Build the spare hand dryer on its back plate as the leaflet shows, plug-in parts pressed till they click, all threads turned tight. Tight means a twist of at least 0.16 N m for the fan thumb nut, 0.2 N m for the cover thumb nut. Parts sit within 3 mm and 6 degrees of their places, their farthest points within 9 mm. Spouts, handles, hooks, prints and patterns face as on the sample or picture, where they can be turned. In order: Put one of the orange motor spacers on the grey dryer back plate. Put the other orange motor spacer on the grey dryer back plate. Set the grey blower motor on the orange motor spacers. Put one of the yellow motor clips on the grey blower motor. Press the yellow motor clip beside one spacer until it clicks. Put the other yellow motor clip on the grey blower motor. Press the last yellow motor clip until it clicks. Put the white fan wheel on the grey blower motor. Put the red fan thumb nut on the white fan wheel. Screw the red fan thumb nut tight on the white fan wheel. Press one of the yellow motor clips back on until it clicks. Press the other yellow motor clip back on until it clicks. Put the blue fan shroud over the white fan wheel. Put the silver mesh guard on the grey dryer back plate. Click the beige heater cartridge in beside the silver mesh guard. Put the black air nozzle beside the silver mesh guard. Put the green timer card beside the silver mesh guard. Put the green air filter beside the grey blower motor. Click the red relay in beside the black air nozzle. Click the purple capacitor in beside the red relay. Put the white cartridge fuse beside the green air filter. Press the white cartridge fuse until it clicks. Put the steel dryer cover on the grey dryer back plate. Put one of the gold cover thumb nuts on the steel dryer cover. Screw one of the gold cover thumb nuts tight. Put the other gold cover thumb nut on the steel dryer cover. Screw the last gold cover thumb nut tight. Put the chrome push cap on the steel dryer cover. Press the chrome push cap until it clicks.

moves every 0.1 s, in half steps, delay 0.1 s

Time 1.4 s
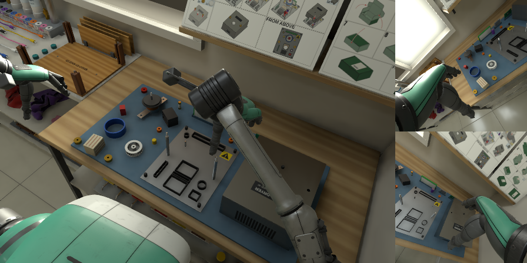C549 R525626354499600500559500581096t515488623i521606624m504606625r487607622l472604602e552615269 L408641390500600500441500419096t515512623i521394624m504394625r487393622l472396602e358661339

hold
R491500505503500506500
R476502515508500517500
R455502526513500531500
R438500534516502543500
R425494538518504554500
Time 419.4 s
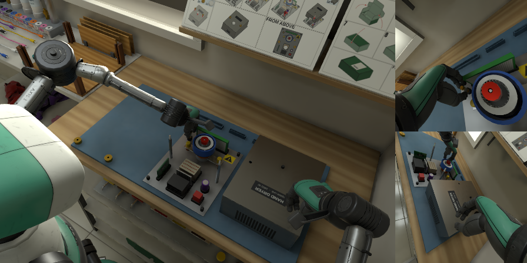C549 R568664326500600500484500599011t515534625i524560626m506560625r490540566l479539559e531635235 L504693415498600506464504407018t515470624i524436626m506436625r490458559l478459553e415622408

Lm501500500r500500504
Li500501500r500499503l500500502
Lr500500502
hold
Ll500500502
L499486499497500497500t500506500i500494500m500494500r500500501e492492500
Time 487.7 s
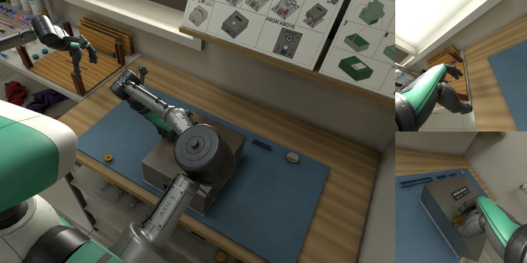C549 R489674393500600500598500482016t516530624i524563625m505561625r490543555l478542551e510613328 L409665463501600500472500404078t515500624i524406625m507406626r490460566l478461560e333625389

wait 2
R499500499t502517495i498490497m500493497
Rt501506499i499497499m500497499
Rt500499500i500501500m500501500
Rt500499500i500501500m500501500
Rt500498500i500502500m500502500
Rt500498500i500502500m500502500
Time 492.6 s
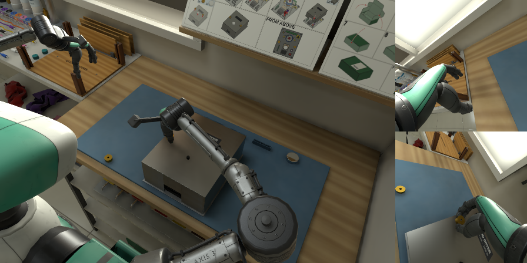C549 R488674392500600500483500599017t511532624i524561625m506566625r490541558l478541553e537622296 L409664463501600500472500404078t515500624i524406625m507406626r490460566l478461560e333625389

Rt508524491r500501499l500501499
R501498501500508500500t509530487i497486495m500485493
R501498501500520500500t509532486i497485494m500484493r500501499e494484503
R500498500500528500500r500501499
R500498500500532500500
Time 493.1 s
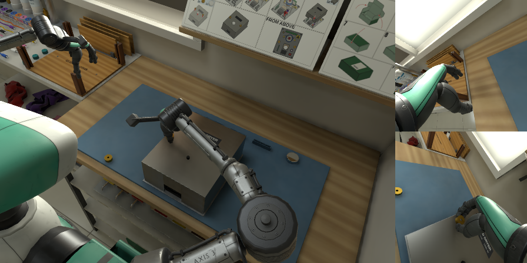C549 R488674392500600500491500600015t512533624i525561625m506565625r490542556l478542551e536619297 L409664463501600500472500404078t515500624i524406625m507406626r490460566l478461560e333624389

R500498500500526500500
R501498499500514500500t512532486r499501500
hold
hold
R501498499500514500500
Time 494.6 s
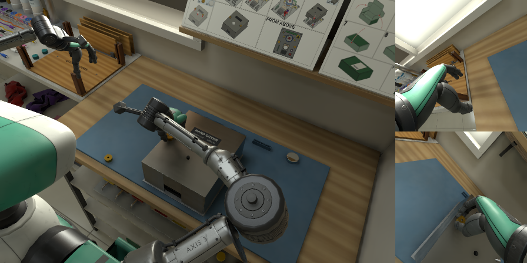C549 R487674393500600500536500593012t517535624i524558624m506567625r490543556l478542551e532614303 L409665463501600500472500404078t515500624i524406625m507406626r490460566l478461560e333624389

R501498499500532500500
R503498497500522500500t505530486i498489495m499479490
Rt496521490i498490496m499477489
Rt496519490m499483493
Rt495515492i498488495
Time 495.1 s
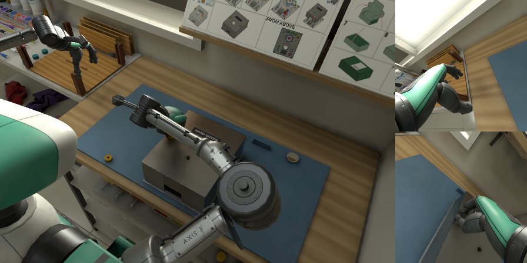C549 R487674394500600501549499587000t525551618i523556624m508563625r490543556l478542551e529613306 L410665463501600500472500404078t515500624i524406625m507406626r490460566l478461560e333624389

hold
Rt493504497i499494497m499489495r500499502l501499501
Rt492486504i500504500m500499498r501496504l501499503
Rt491472507i501512501m500506500r500498508l501498504
Rt490471507i501511501m500507500r500499507l501498506
Rt489469506m499507500
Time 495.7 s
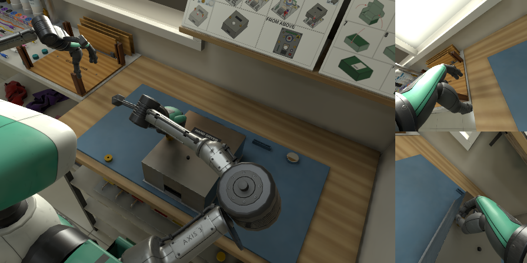C549 R487673394500600501549499587006t524545620i524565625m507567625r490540562l479540555e529613306 L409665463501600500472500404078t515500624i524406625m507406626r490460566l478461560e333624389

Rt489476502m500503500r500500502l500499504
Rt498494500r500500502
Rt501502500m500499500r500500501
Rt502506500
R500498500
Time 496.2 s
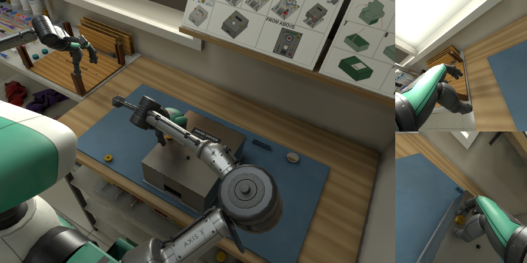C549 R487674393500600500549500587036t514520624i524570626m506571625r490540566l478539560e530613306 L410665463501600500472500404078t515500624i524406625m507406626r490460566l478461560e334624389

R504500499
R510500499500498500500
R507500499500490500500
R503498500500482500500e505498487
R500498500500476500500
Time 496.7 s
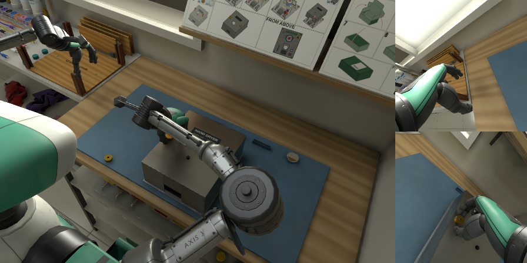C549 R489674393500600500545500589033t515523624i524570626m506571625r490540566l478539560e531613304 L409665463501600500472500404078t515500624i524406625m507406626r490460566l478461560e333624389

R500498500500478500500t500502500i500496500m500498500
R500500497500486500500t500504500i500494500m500496500
Rt500504500i500494499m500496500
R500500500t500504500i500494499m500496500
Rt500504500i500499500m500496500
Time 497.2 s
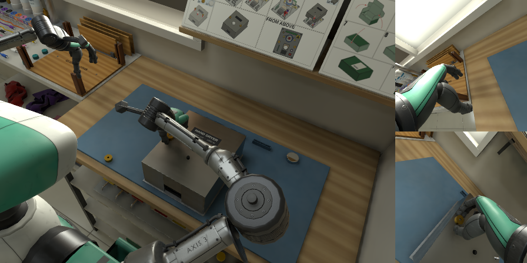C549 R488674393500600500533500594025t515526624i524565625m506567625r490540566l478539560e532614302 L410665463501600500472500404078t515500624i524406625m507406626r490460566l478461560e333625389

Rt500504500m500496500
Rt500504500m500498500
Rt500501500i499499500m500499500
Rt501512496i499493498m500494497r500500499l500500499
Rt502524491i498487496m499488495r500500497l501500497
Rt504532486i498483494m499483492
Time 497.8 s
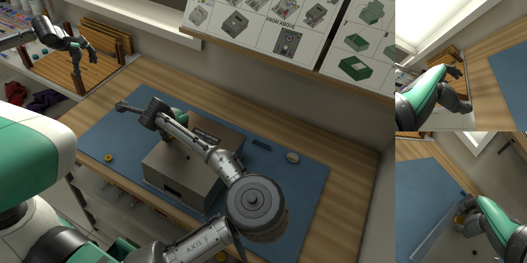C549 R488674393500600500534500594018t515531624i524563625m506565625r490540566l478539559e532614302 L409665463501600500472500404078t515500624i524406625m507406626r490460566l478461560e333625389

Rt502523491i498488496m499487495r500500497l501501497
R501498499500502500500t502520493i498490497m500489496r500500497l501501497
R500498500500512500500
R500498500500524500500r500500497l500500498
R500498500500530500500r500501497l500500498
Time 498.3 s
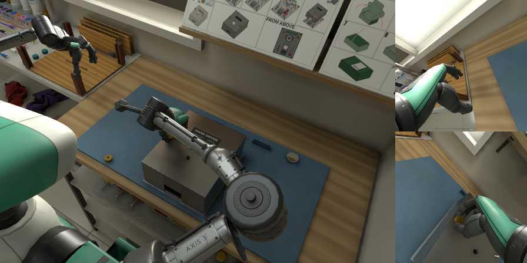C549 R488674393500600500541500591016t514532624i524562625m506564625r490540561l479540554e531614304 L409665463501600500472500404078t514500624i524406625m507406626r490460566l478461560e333625389

R501498499500530500500t503523491i498488496m500487494l500500498
R501498499500520500500t504527489i498487495m500485493r500501497l500501498
Rt506530487i497486494m499483492
Rr500501498l500501499
Rl500501499
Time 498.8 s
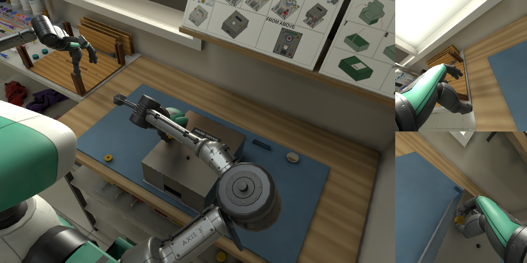C549 R488674393500600500554500584015t512532623i524562625m505564625r490541557l478541552e529613306 L409665463501600500472500404078t515500624i524406625m507406626r490460566l478461560e333625389

R501498499500502500500t507529487m500484493r500501499
R501498499500514500500
R501498499500524500500
R501498499500530500500e478484521
R501498499499530499500t510529488r499501500
R501498499499522499500
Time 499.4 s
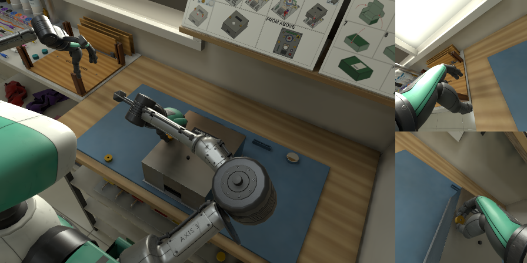C549 R488674393500600500566500575015t510533623i524561624m505564625r490542556l478542551e525610310 L409665463501600500472500404078t515500624i524406625m507406626r490460566l478461560e333625389

R503496497500510500500
Rt513529487m500483492
hold
R503498497
R503498497500510500500
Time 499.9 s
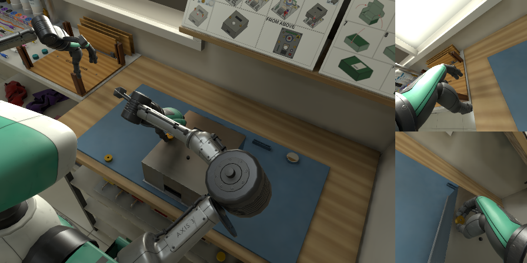C549 R488674393500600500571500571015t510533623i524561624m506564625r490543556l478542551e525610311 L409665463501600500472500404078t515500624i524406625m507406626r490460566l478461560e333625389

R501498499500518500500t514529487
R501498499500524500500
R501498499500522500500t515530487
R501498499500514500500
hold
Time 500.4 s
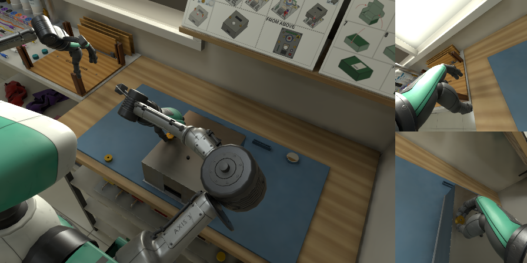C549 R488674393500600500580500560015t510533623i524561624m507565625r490543556l478542551e522610314 L409665463501600500472500404078t515500624i524406625m507406626r490460566l478461560e333625389

Rt516530486
hold
Rt517527488i497488496m499485493
R501496499500490500500t516522491i498490497m499487494r500501499
R501494499500478500500t514519493i498492498m499489495
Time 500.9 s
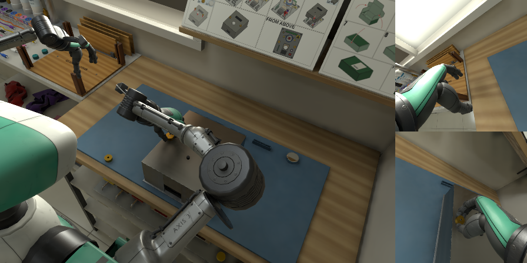C549 R488674393500600500580500560016t513532623i524561625m506565625r490543556l478542551e523610314 L409665463501600500472500404078t515500624i524406625m507406626r490460566l478461560e333625389

R501494499500482500500t511516495i498493498m499490496
Rt509514495i497494498
Rt507512496m500491496
Ri498494498m500492497
Rt503509498i499496499m500494498
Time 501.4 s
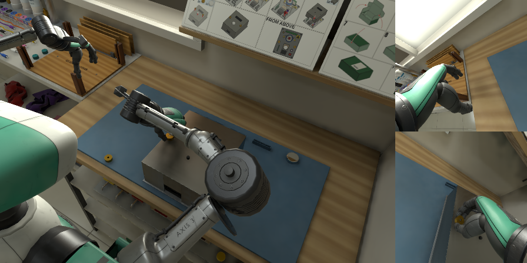C549 R488674393500600500573500568015t521533623i523561625m505564625r490543556l478542551e524611312 L409665463501600500472500404078t515500624i524406625m507406626r490460566l478461560e333625389

Rt496501500i500499500m500498499
R500496497500500500500t494497501i500501500m500501500
Rt494496500i500502500m500501500
Rt495496500i500503500m500502500
Rt497497500i500503500m500502500
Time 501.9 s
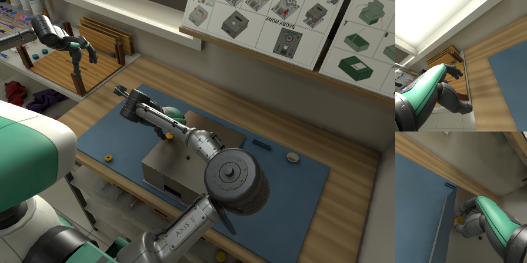C549 R488674393500600500574500568021t517529624i524564625m505566625r490543556l478542551e524610312 L409665463501600500472500404078t515500624i524406625m507406626r490460566l478461560e333625389

Rt498494500i500507500m500506500r500499501l500499501
Ri500507500m501505500r500499502
Ri500504500m501502500r500498506l501498505
Rm501500500r500499504l501499504
Rr500498507l501498504
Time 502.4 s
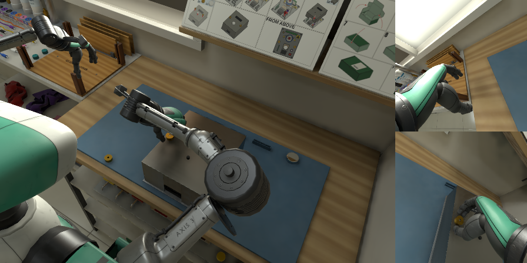C549 R488674393500600500574500568032t516524624i524571625m506571625r490541560l478540555e524610312 L409665463501600500472500404078t514500624i524406625m507406626r490460566l478461560e333625389

Rr500499505l501499503
hold
Rr500500502l500500502
hold
R500496500l500500501
R500486500l500500501
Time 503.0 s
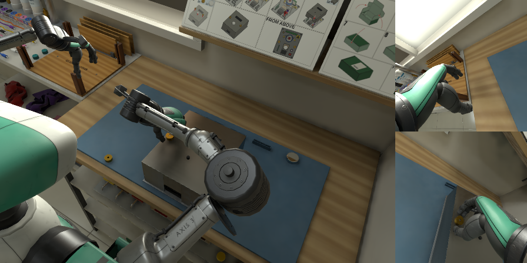C549 R488673393500600500574500568032t516523624i524571625m506571625r490540566l478539559e524610312 L409665463501600500472500404078t515500624i524406625m507406626r490460566l478461560e333625389

R497474500t499497501i500503500m500503500
R484460498500494500500e493480493
R468458498500486500500m500502500
R444488496500474500500t500499500
R425530494499466501500
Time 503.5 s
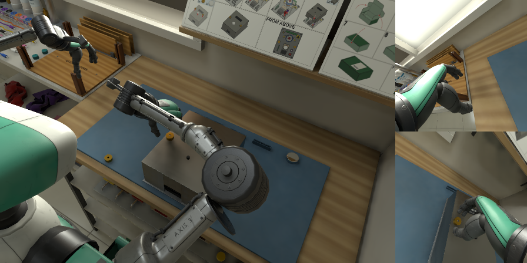C549 R482666393500600500567500575038t515520625i524574625m506573625r490540566l478539559e523607312 L409664463501600500472500404078t515500624i524406625m507406626r490460566l478461560e333624389

R415550495500460500500
R412554495500460500500e485514531
R412554492500460500500e481512532
R415552492501462501500e479516533
R414552493500462503500e479522536
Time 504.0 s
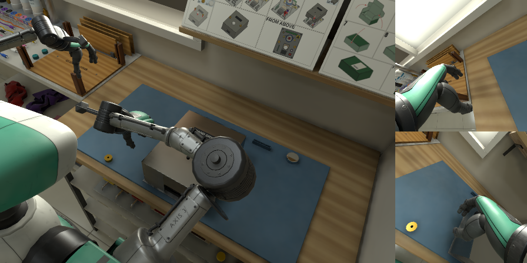C549 R459680392501600500537500593038t515520625i524574625m506573625r490540566l478539559e518611320 L409665463501600500472500404078t515500624i524406625m507406626r490460566l478461560e333625389

R415552495499460501500e474522539
R418550495500462500500
R425546494501466501500
R444534496501474501500
R465520498501484501500
